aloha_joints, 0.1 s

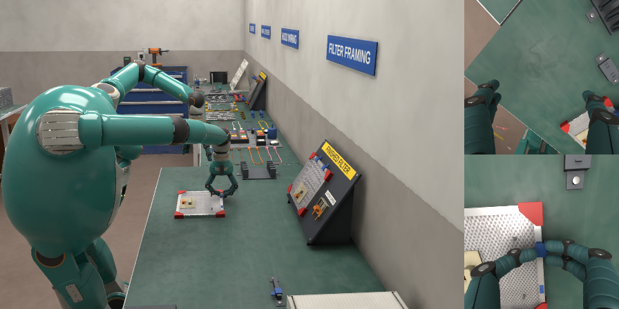R joints 101 -7 -96 38 -78 71 -116, 467 172 20, 1 0 -100, 100 0 1, 11, tips 0 -15 130, 12 13 130, -12 13 131. L joints 80 99 -85 115 -84 69 -12, 370 417 111, -1 0 -100, 71 -71 -1, 126, tips 0 75 145, 12 -74 146, -12 -74 147. Torso joints 474. Base. Camera 410 -1377 676, 6 95 -30, 100 -6 0
[1.400, 1.734, -1.481, 2.013, -1.470, 1.203, -0.212, 1.00, 0.000, 0.075, 0.145, 0.012, -0.074, 0.146, -0.012, -0.074, 0.147, 1.764, -0.115, -1.673, 0.669, -1.354, 1.242, -2.028, 0.08, 0.000, -0.015, 0.130, 0.012, 0.013, 0.130, -0.012, 0.013, 0.131, 0.474, 0.000, 0.000, 0.000]

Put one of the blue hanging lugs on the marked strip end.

[1.400, 1.734, -1.481, 2.013, -1.470, 1.203, -0.212, 1.00, 0.000, 0.075, 0.145, 0.012, -0.074, 0.147, -0.012, -0.074, 0.147, 1.763, -0.105, -1.678, 0.700, -1.359, 1.232, -2.006, 0.00, 0.000, -0.008, 0.126, 0.012, 0.008, 0.128, -0.012, 0.007, 0.128, 0.474, 0.000, 0.000, 0.000]
